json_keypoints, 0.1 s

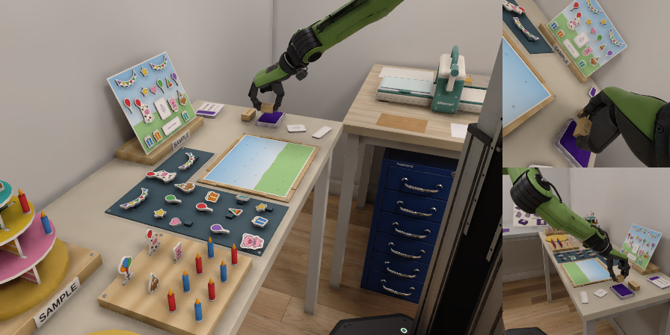R 299 -523 58, -5 -25 -97, 94 -34 4, 30, tips 15 23 124, 24 68 125, 6 68 125, -10 43 56. Base. Camera 479 602 522, -10 -86 -51, -99 12 -1
{"arm": {"points": [305.9, -492.8, 174.1, 275.7, -514.5, 57.2, 322.9, -531.8, 59.1], "thumb": [15.3, 22.8, 124.3], "index": [24.0, 68.0, 124.9], "middle": [6.1, 68.1, 124.7], "ring": [-10.0, 43.1, 55.6]}, "base": [0.0, 0.0, 0.000]}

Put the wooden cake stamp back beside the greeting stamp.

{"arm": {"points": [352.9, -514.8, 173.5, 326.6, -536.8, 57.1, 357.4, -554.4, 58.9], "thumb": [17.7, 51.3, 115.4], "index": [21.7, 54.0, 121.2], "middle": [5.5, 54.1, 120.1], "ring": [-10.0, 43.2, 55.7]}}
